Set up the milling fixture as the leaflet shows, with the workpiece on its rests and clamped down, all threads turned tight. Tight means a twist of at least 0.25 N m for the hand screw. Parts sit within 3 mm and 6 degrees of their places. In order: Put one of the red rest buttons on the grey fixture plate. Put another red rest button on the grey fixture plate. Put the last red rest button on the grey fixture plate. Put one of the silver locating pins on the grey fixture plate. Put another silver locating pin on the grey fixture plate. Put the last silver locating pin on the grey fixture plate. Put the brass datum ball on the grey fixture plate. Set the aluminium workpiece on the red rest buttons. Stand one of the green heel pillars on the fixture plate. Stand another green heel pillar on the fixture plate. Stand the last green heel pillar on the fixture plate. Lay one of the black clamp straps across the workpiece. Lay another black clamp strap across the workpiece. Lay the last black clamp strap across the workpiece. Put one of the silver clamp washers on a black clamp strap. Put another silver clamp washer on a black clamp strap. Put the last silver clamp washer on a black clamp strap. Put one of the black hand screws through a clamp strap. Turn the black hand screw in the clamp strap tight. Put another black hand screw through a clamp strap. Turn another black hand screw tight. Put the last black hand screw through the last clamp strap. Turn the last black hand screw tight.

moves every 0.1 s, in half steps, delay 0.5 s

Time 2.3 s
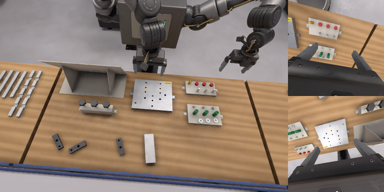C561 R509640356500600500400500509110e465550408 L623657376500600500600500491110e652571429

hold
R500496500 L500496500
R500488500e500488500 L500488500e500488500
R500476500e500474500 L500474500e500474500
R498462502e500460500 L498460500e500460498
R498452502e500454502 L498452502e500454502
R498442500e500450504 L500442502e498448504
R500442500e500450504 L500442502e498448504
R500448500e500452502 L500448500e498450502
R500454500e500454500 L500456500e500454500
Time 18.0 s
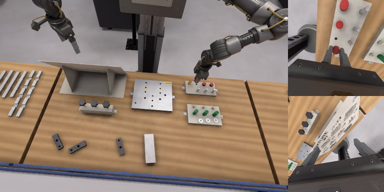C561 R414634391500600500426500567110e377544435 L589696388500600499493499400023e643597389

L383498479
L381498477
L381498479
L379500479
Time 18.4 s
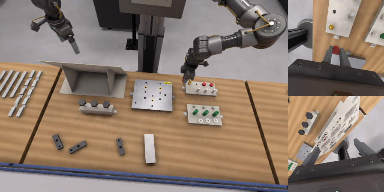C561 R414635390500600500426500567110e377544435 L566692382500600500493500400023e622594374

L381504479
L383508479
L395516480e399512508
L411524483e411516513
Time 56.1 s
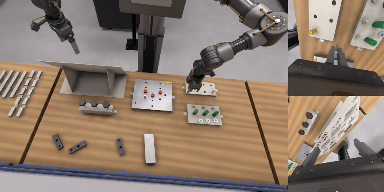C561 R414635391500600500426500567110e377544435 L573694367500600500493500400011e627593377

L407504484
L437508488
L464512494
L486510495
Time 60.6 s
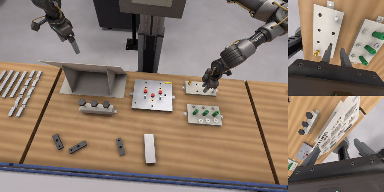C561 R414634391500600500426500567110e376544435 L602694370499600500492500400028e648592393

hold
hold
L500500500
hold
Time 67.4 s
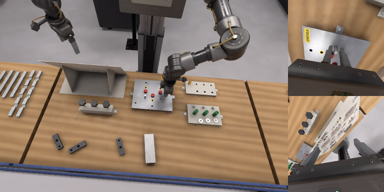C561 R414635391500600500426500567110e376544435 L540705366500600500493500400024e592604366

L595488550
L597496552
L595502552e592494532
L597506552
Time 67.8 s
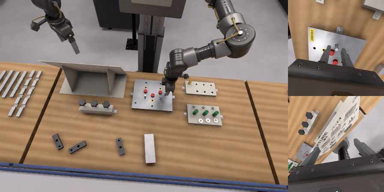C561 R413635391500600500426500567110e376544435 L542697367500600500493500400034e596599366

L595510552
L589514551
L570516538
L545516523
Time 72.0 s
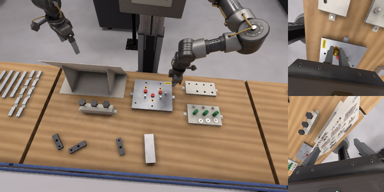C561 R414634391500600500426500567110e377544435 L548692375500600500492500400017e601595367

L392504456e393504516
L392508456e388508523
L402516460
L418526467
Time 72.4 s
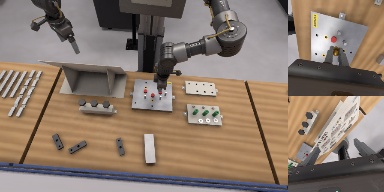C561 R414635391500600500426500567110e377544435 L527692366500600501492501400017e581596364

L447526479
L475524488
L494518496
L500510498
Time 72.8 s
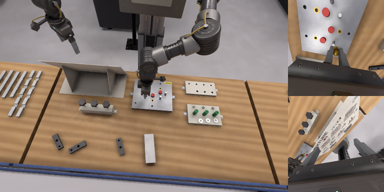C561 R414634391500600500426500567110e377544435 L505692356500600501493501400017e558596367

hold
L500502500
hold
hold
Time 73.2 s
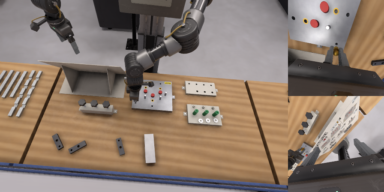C561 R413635391500600500426500567110e377544435 L493697351500600500492500400017e544600372

hold
hold
hold
L502498500
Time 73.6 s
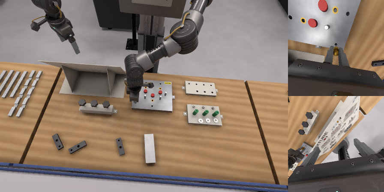C561 R414634391500600500426500567110e377544435 L493699351500600500492500400017e543602372

hold
hold
hold
L502516500
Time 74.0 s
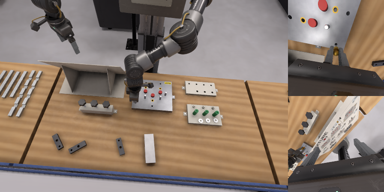C561 R414635391500600500426500567110e376544435 L493699351500600500492500400017e543602372

L500534500
L500540500
L500532500
L500524500
L502520500
L502512500
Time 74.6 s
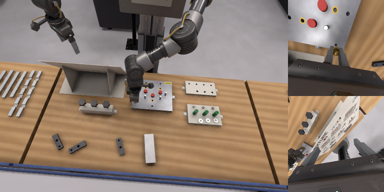C561 R414634391500600500426500567110e376544435 L493700351500600500492500400017e543602372

hold
hold
L500502500500500500513
hold
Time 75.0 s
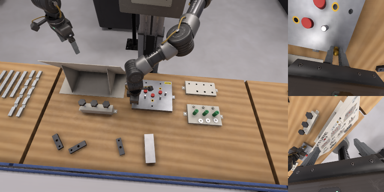C561 R414635391500600500426500567110e376544435 L493707351500600500493500400017e541607374

hold
hold
L500488500
L500470500
L502448500
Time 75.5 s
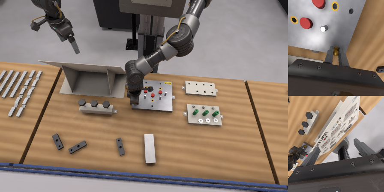C561 R414634391500600500426500567110e376544435 L493708351500600500492500400017e541608375

L502432500
L502432500
L500448500
L500468500e500474494
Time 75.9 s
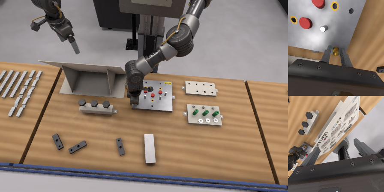C561 R414635391500600500426500567110e376544435 L493707351500600500492500400030e541608375

Le496486498
hold
hold
hold
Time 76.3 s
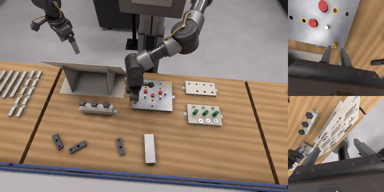C561 R414634391500600500426500567110e376544435 L493696351500600500492500400030e544600372

hold
B508500497
B523500491
B539499484
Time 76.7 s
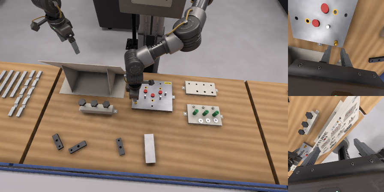C561 R414635391500600500426500567110e377544435 L493692351500600500492500400030e545597371

B550499479
B555499479
R496504496 B555499479
B549499480
R504496510 B537499485
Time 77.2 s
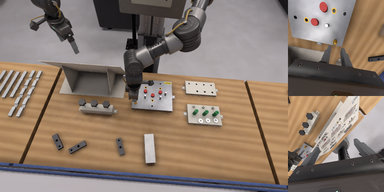C561 R413634390500600499427501568110e376544433 L492691349500600499491499400030e543597367

R504494510 B522500492
hold
hold
hold
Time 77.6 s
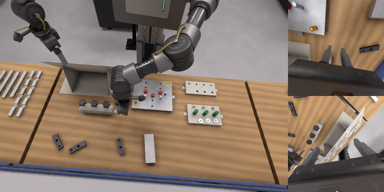C561 R402635372500600500431500572110e369544421 L479692327500600500485500401030e532597344

hold
hold
hold
L510490492500516500537
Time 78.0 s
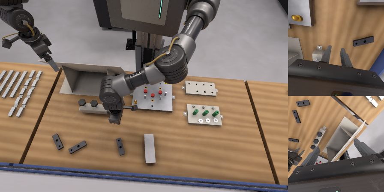C561 R397635366500600500433500574110e366544414 L473692318500600500483500402030e527597334

L523478483500534500500
L547482462500560500500
L564498443500578500500
L575514431500588500500
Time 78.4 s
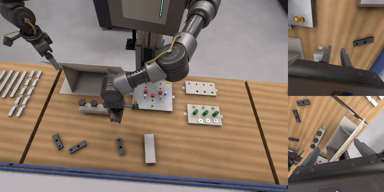C561 R398634367500600500433500574110e366544415 L474692319500600500483500402030e527597334

L577520429500590500500
L575526433500590500500
L573524435500590500500e537510486
L573526435500586500500e538528488
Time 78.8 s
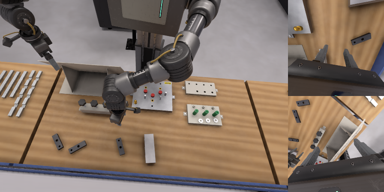C561 R398634367500600500433500574110e366544415 L477689316500600500462500408058e530593332

L575530433500578500500e538538492
L572536437500550500500e530544497
L564536443498522500500
L543530462
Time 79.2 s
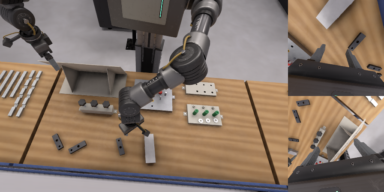C561 R398635366500600500433500574110e366544415 L492693302500600500416500446067e539591328

L523520479
L508512492500500500500
L504508496e494518504
Le498514504
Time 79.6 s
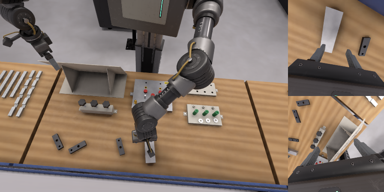C561 R398634367500600500433500574110e366544415 L507699290500600501400500493067e546597327

hold
hold
hold
hold
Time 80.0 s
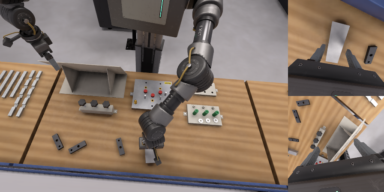C561 R398635367500600500433500574110e366544415 L513703284500600500400500495067e546602327

L502514502
L504528502
L502540504
L500538500
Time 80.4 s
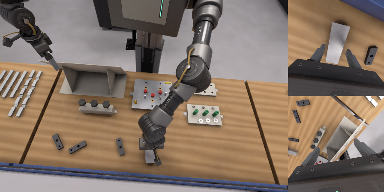C561 R398635367500600500433500574110e366544415 L513704284500600500400500495067e546604328

L500532502
L500522500
hold
hold
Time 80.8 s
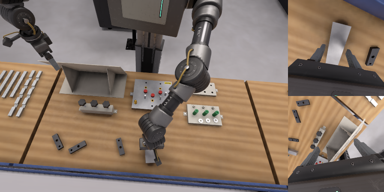C561 R398635367500600500433500574110e366544415 L514707284500600500400500495067e546606328

hold
L502500500500500500460
L500500500500500500460
L500500500500500500460
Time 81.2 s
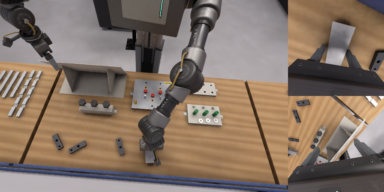C561 R398635367500600500433500574110e366544415 L514713284500600501400500495067e543612331

L500500500500500500460
L500500500500500500490
L500500500500500500490
L500500500500500500490
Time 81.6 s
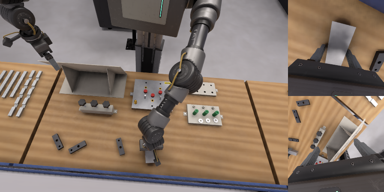C561 R398635367500600500433500574110e366544415 L514713284500600500400500495066e542612331

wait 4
L502480508500488500500
L503460522500474500500
L506442550500456500500
L507438584500442500500
L510444606500434500500
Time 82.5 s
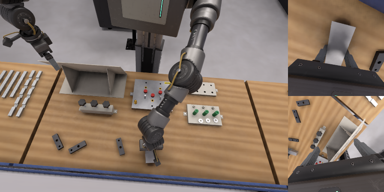C561 R398635367500600500433500574110e366544415 L514713284500600500400500495051e542612331

L511456616500432500500
L511470618502432500500
L509478618502432502500e546510500
L509482620502432502500e524488497
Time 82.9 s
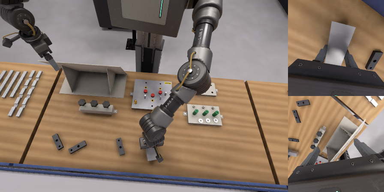C561 R398635366500600500433500574110e366544415 L514708289500600500402500479051e551607327

L511484624502432500500e506476496
L513482624502432500500e494478496
L513482626502432500500e482480497
L513486624502438500500e466488499
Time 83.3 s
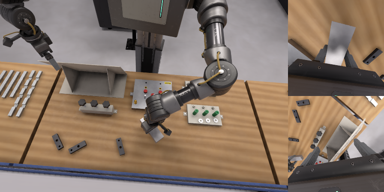C561 R398634367500600500433500574110e366544415 L516699310500600499422500438051e569605325

L511488620502450498500e446486500
L511492614502470498500e438492503
L510494602e438504506
L507502574e456514506
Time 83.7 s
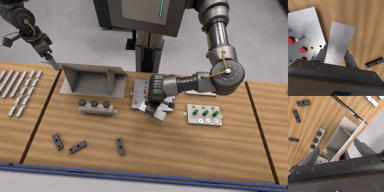C561 R398634366500600500433500574110e366544415 L518696333499600499458499409051e572602324

L504506544502500500500e474514505
L503506518e488508504
L502504510e494504502
Le494500502
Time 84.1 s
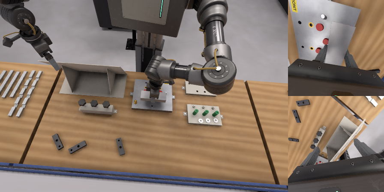C561 R398634366500600500433500574110e366544415 L519694356500600499492499400051e563600324

hold
hold
hold
hold
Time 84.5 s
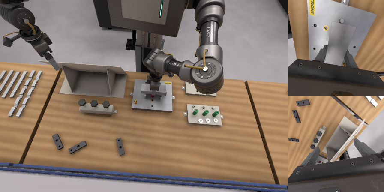C561 R398635367500600500433500574110e366544415 L520696367500600500493500400051e557603325

L500508502
L496520504500502500500
L496530504
L498528502
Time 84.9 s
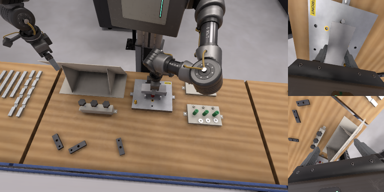C561 R398635367500600500433500574110e366544415 L520696367500600500493500400051e557603325

L502520500
L504510498
L504504498
L504500496
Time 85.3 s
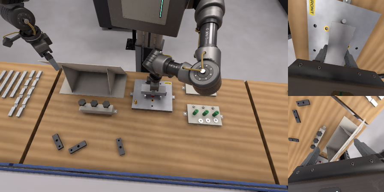C561 R398635367500600500433500574110e366544415 L520699368500600500492500400051e557606326

hold
hold
hold
hold
